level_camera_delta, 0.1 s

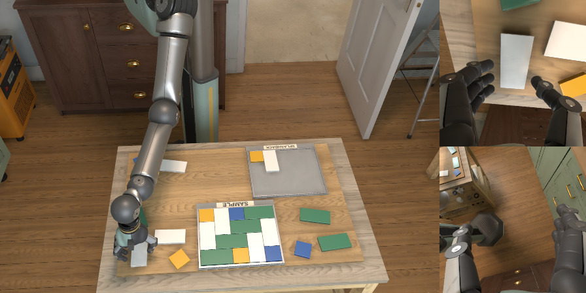R -670 730 1575, -9 80 -60, -99 1 16, 126, tips 0 -75 145, 23 74 147, 0 74 147, -23 74 147. L -257 1171 608, -1 100 0, 100 1 9, 58, tips 0 39 145, 23 -37 146, 0 -37 146, -23 -37 147. Base. Camera 2063, 0 75 66, 100 0 0

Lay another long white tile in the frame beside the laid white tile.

R500500501500500500500 L500501501500500501501t500500500i500500500m500500500r500500500 B500500500
